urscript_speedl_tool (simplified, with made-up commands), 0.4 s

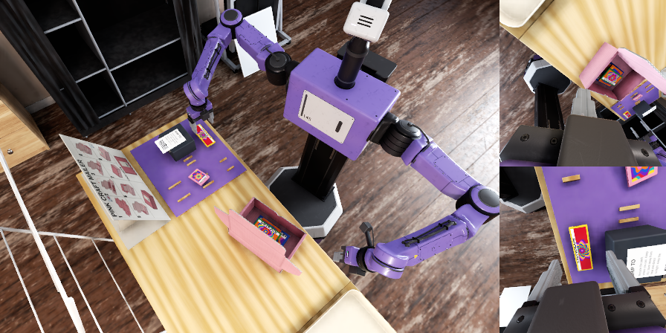R -182 1071 815, 1 100 0, -77 0 -64, 75. L 297 987 237, -35 90 25, -91 -39 15, 0. Base. Camera 2000, 2 87 50, 100 -2 0

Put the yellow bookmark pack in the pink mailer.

right: speedl(in_tool([-0.028, -0.002, 0.080, 0.00, 0.00, 0.02]), a=5)
right: rq_move(51)
left: speedl(in_tool([0.000, 0.000, 0.000, 0.00, 0.00, 0.00]), a=5)
left: rq_move(255)
set_base([0.000, 0.000, 0.000])
